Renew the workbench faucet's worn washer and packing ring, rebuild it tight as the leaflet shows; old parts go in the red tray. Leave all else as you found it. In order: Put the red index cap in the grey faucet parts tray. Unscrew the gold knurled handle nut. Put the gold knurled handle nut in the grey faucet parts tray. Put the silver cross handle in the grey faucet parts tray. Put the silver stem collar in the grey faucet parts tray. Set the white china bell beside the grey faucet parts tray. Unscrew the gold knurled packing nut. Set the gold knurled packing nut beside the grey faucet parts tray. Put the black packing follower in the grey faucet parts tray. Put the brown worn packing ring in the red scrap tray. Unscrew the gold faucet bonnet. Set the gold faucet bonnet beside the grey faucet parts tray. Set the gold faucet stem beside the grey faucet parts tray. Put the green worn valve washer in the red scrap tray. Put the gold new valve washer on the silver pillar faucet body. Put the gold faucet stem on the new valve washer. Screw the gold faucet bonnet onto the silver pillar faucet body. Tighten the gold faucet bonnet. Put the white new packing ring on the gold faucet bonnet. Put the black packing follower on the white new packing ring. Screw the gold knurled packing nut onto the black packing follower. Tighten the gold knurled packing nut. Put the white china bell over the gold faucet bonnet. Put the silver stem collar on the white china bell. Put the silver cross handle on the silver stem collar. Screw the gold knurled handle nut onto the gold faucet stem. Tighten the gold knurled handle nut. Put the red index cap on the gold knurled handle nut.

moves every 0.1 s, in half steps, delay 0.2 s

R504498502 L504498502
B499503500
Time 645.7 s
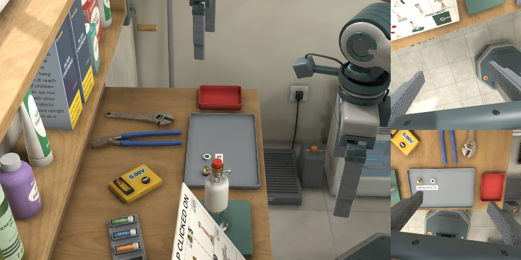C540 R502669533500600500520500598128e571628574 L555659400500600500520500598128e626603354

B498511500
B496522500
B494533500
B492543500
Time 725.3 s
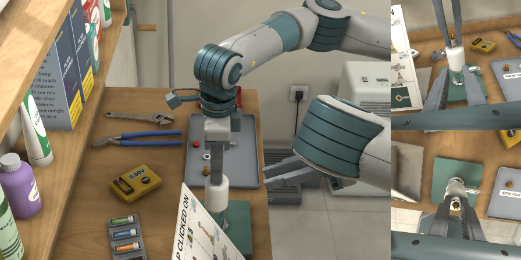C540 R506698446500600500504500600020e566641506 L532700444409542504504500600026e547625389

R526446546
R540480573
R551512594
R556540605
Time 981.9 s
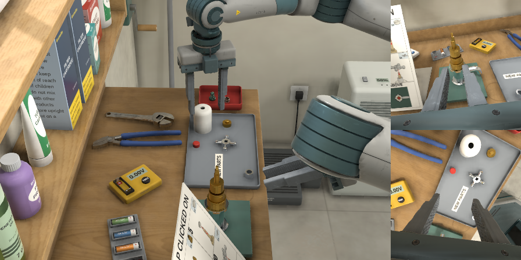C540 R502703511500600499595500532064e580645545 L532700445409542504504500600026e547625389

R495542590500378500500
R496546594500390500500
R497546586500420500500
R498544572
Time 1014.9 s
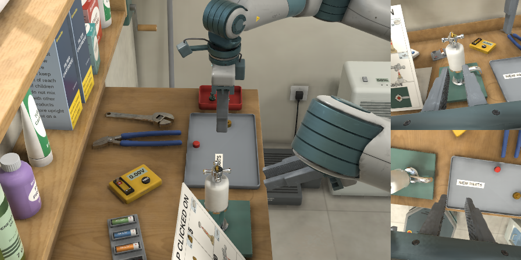C540 R511696488500600500507500600036e577640538 L532700445409542504504500600026e547625389

R518570624500512500500
R516570624500514500500
R516574622502512500500e545542564
R516574622502512500500e544540558
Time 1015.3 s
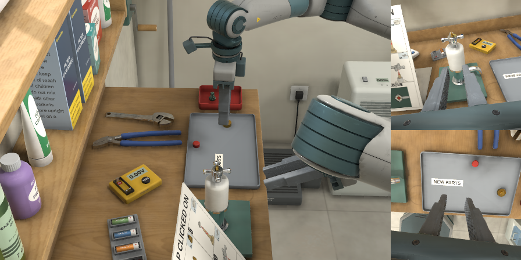C540 R513707508500600499514501599036e584647552 L532700445409542504504500600026e547625389

R517576618502512500500e546538554
R517576614500512500500
R516574606500510500500
R513564585
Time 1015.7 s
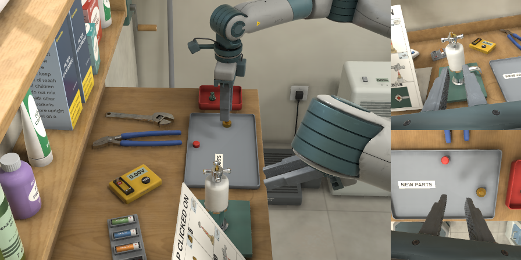C540 R516720527500600500521500598036e592653563 L532700445409542504504500600026e547625389

R509552563
R505532535
R503516516
hold
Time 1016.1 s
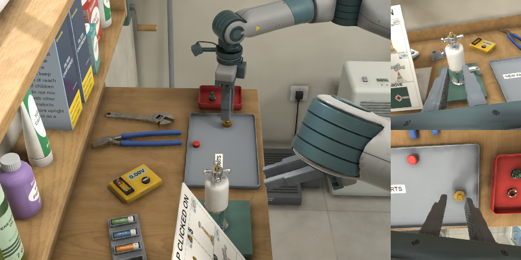C540 R517730541500600499524501597036e598659569 L532700445409542504504500600026e547625389

hold
hold
hold
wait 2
R502496494
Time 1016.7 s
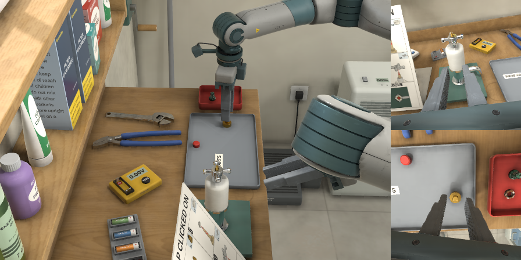C540 R517732542500600500524500597036e599660569 L532700445409542504504500600026e547625389

hold
R500496494
hold
hold
hold
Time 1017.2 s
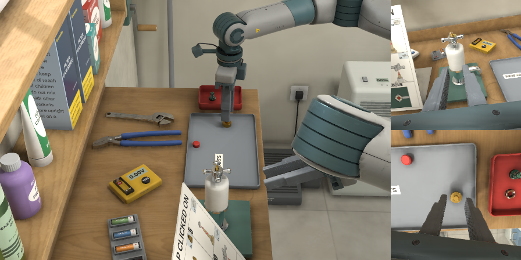C540 R517731542500600500524500597036e599660569 L532700445409542504504500600026e547625389

R502512498
R502526500
R502538500
R502540500
R502530498
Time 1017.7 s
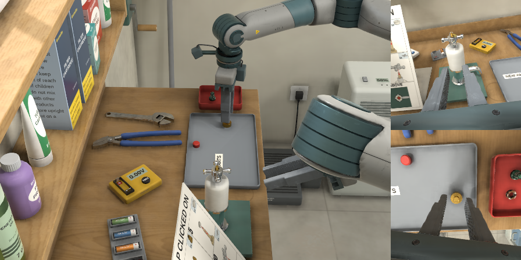C540 R517733542500600500524500597036e598661569 L532700445409542504504500600026e547625389

R502520498
hold
hold
hold
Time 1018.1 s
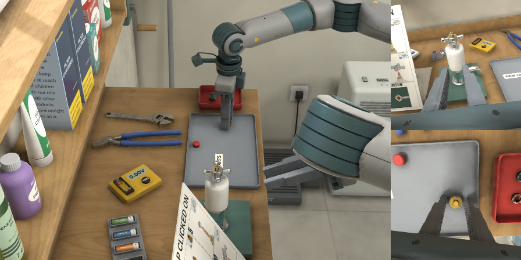C540 R517739542500600500524500597036e598664569 L532700445409542504504500600026e547625389

R502498498500500500464
hold
hold
hold
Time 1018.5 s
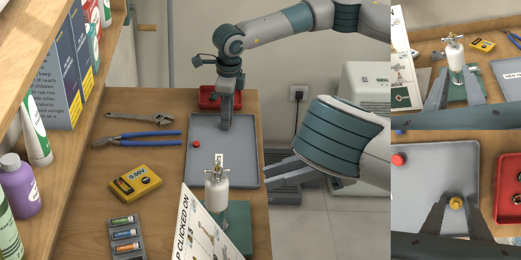C540 R517739542500600500524500597028e598664569 L532700445409542504504500600026e547625389

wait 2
R500472496 L476488500500496500500
R501444490 L452478504500490500500e502486480
R497414466502498500500 L429470506500486500500e502484474
R495400437502496500500 L425470506500486500500e502486476
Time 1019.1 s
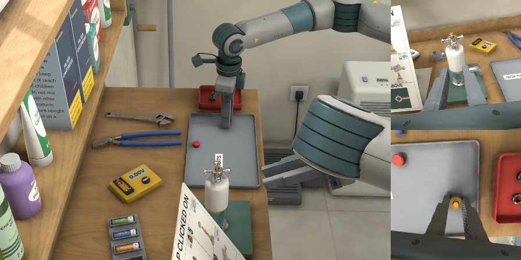C540 R517738542500600499524500597025e598664569 L530699445409542503503500600026e547625388

R493396409500494500500 L432484503e500494478
R491398391500494500500 L440500499e496504480
R490404379500492500500 L454508498
R488410373500492498500 L466512497
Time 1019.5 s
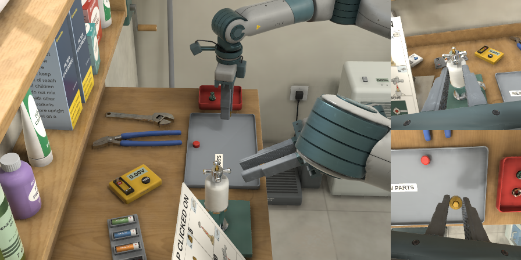C540 R516723533500600500522500598025e596657567 L518696446410542497496500600026e547622385

R489416367500492498500 L476508496
R487418365500492500500 L486506497
R487424363500490500500 L492502497
R487426361500490500500e447456407
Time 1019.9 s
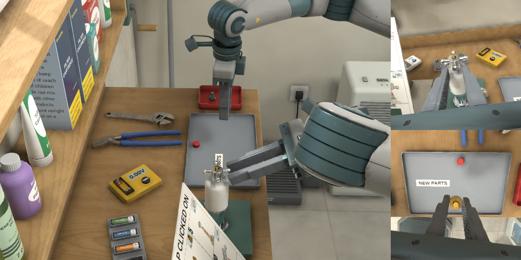C540 R514709513500600500518500598025e588649557 L513698446410542496496500600026e546623383

R487430359500490500500e448456400
R487432359500492500500e450458394
R487438357500492502500e451464388
R488442355500492502500e455466382
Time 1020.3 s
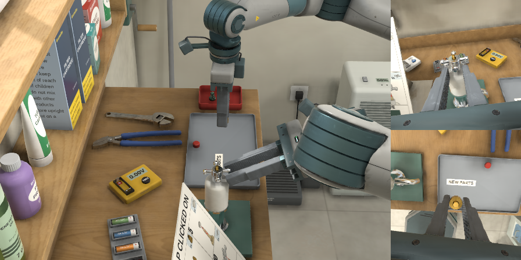C540 R511698491500600500513500599025e580642544 L512698446409542496496500600026e546624382

R488448353500492502500
R488454353500492500500
R487468359500492500500
R488486371500492500500
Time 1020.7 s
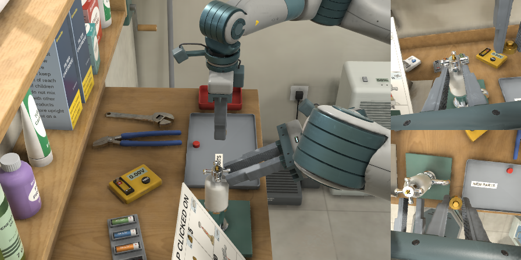C540 R509689468500600500508500600025e573636526 L512698446409542497496500600026e546624382

R492508401
R495522435498498502500
R499522466
hold
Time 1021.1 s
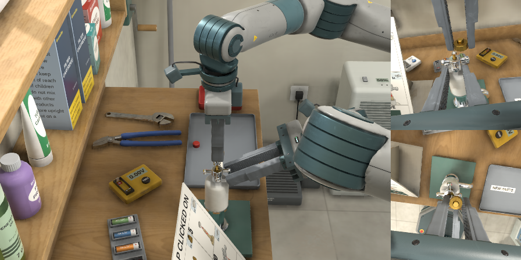C540 R507687448501600501505499600025e568634507 L512698446409542497496500600026e546624382

hold
hold
hold
hold
hold
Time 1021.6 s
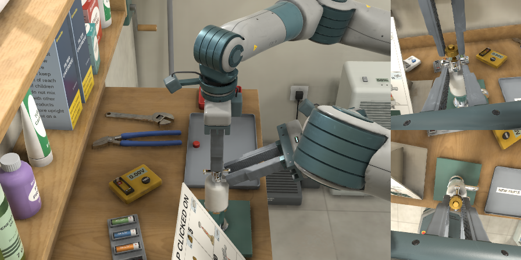C540 R506690445500600500505500600025e567636504 L512698446409542497496500600026e546624382

hold
R504498504 L504498502
hold
R504498504
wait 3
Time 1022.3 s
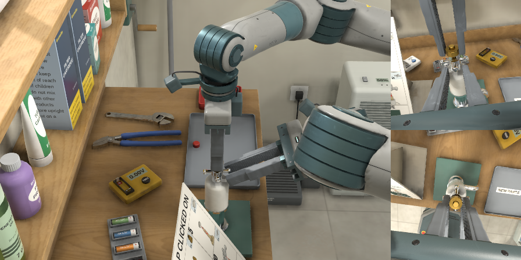C540 R506690446500600500505500600025e567636504 L512698446409542497496500600026e546624382

hold
R504500500
R504502500
R504504500
R502506500
R502508500
R502510500
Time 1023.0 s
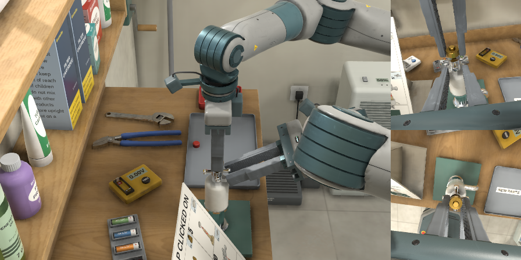C540 R507690446500600500505500600025e567636505 L512698446409542497496500600026e546624382

hold
hold
hold
hold
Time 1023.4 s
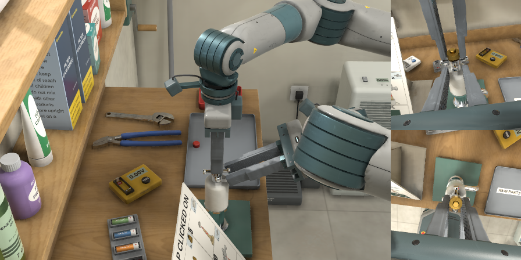C540 R506692446500600500505500600025e567637505 L512698446409542497496500600026e546624382

hold
L502498500500500500474
hold
hold
hold
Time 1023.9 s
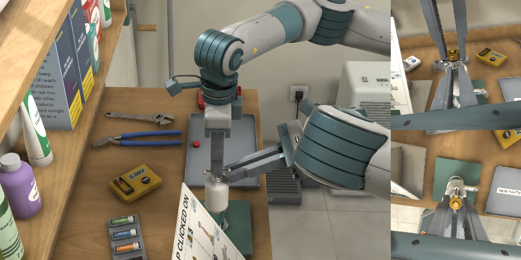C540 R506692446500600500505500600025e567637505 L512698446409542497496500600010e546624382

R504500500502524500500
R504500500502566500500
R504500500500604500500
R502500500500628500500
R502500500500638500500
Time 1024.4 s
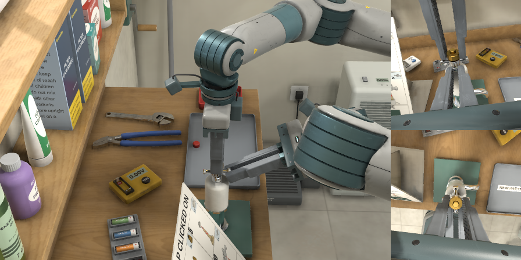C540 R506692446500600500517500599025e567637505 L512698446410542497496500600010e546624382

R502500500500642500500
R504500500500644500500e502488496
R504500500500644500500
R504500500500644502500
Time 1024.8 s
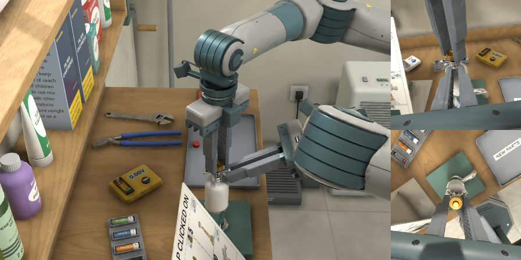C540 R506692446500600500578500563025e567635505 L512698446410542497496500600010e546624382

R502500500500644500500
R502500500500644500500
R502500500500644500500
R502500500502644500500
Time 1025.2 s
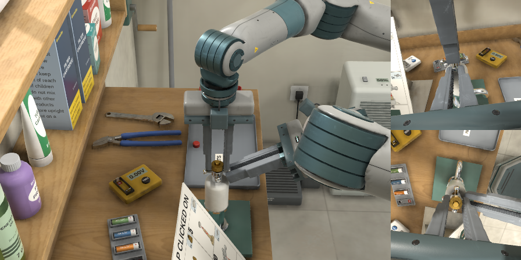C540 R507692446500600500599500489025e568633505 L512698446410542497496500600010e546624382

R502500500502644502500e505482492
R502500500500644502500
R502500500500644502500
R502500500500644500500
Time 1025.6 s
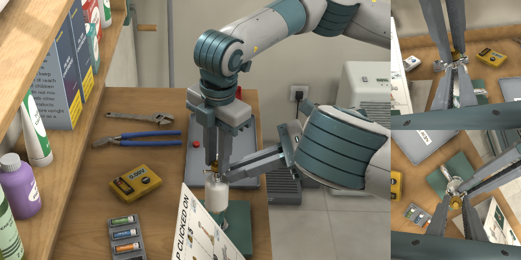C540 R507692446500600500562500422025e569630504 L512698446410542497496500600010e546624382

R502500500500644500500
R502500500500644500500
R502500500502644500500
R502500500502644502500
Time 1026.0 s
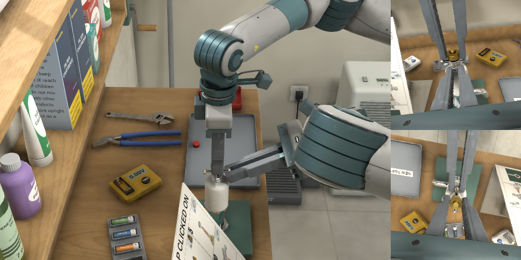C540 R507692446500600500488500401025e570627503 L512698446410542497496500600010e546624382

R502500500502644502500e507478485
R502500500500644502500
R502500500500644500500
R502500500500644500500
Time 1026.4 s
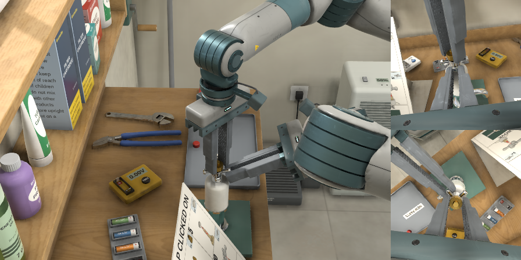C540 R507692446500600500421500439025e571624502 L512698446410542497496500600010e546624382

R502500500500644500500
R502500500500620500500
R502500500500578500500
hold
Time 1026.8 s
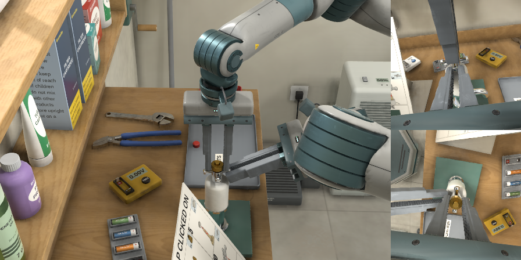C540 R506692446500600500401500513025e572620500 L512698446410542497496500600010e546624382

hold
hold
hold
hold
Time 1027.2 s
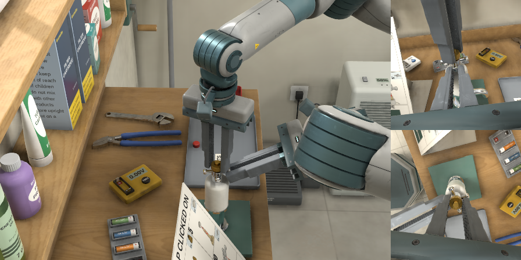C540 R506692446500600500411500545025e573618499 L512698446410543497496500600010e546624382

R504500500500500500510
R504500500500500500509
hold
R502496502
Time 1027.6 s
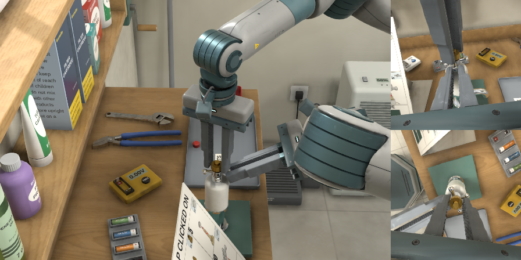C540 R506692446500600500411500546035e573618499 L512698446410543497496500600010e546624382

R502496502500474502500
R502496500500430502500
R504498500500390500500
R504498500500366500500
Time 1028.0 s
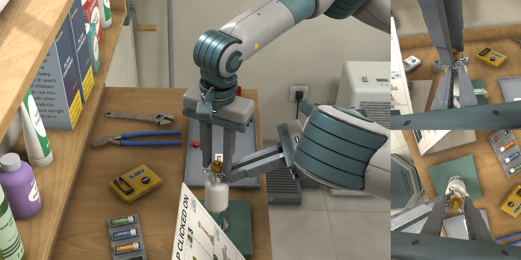C540 R506692446500600500410500544034e573618500 L512698446410542497496500600010e546624382

R502500500500358500500
R502498500500354500500
R502498500500352500500
R502498500500350500500
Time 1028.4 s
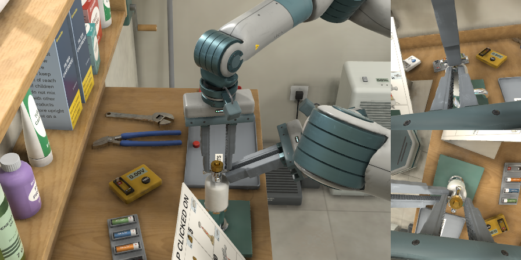C540 R507692446500600500402500480034e571621502 L512698446410542497496500600010e546624382

R502498500500350500500e492526503
R504500500500352500500
R502498500500352500500
R504498500500352500500
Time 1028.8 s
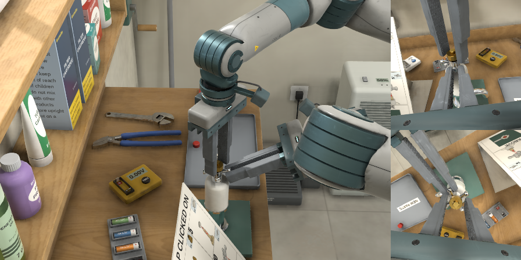C540 R507692446500600500447500415034e570626503 L512698446410542497496500600010e546624382

R502498502500350500500
R502498500498350500500
R504498500500350500500
R504500500500352500500
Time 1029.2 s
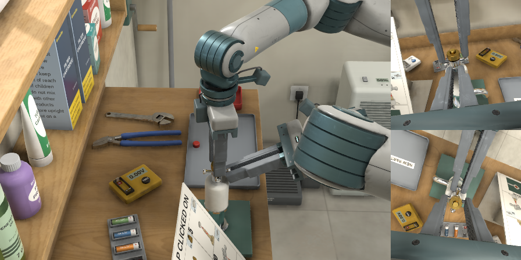C540 R506692446500600500526500403034e569629504 L512698446410542497496500600010e546624382

R504498500500352500500
R502498500500352500500
R502498500500350498500e496514494
R502498500500350500500
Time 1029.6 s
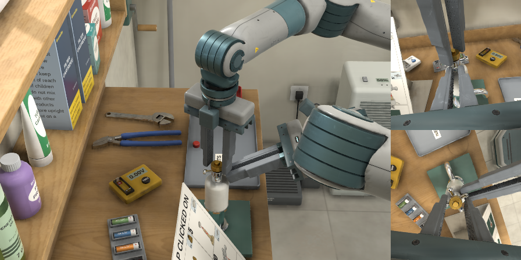C540 R507692446500600500588500453034e568632505 L512698446410542497496500600010e546624382

R502498498500350500500
R504498500500352500500
R504498500500352500500
R502498500500352500500
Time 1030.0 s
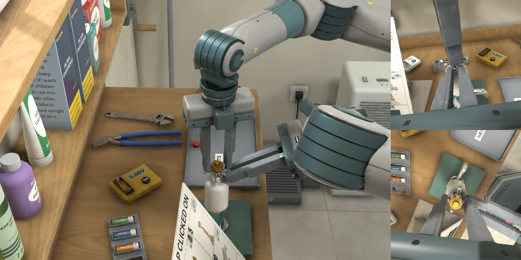C540 R506692446500600500594500533034e568634505 L512698446410542497496500600010e546624382

R502498500500350500500
R502500500502350500500
R502498500502350500500
R504498500500350500500
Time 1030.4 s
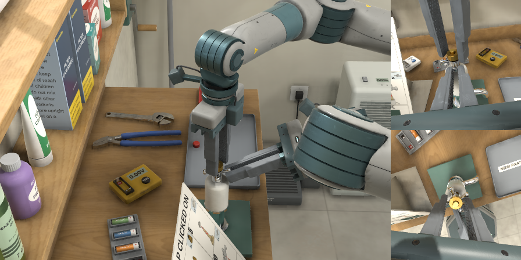C540 R506692446500600500541500591034e567636505 L512698446410542497496500600010e546624382

R504498500500376500500
R504498500500420500500
hold
hold
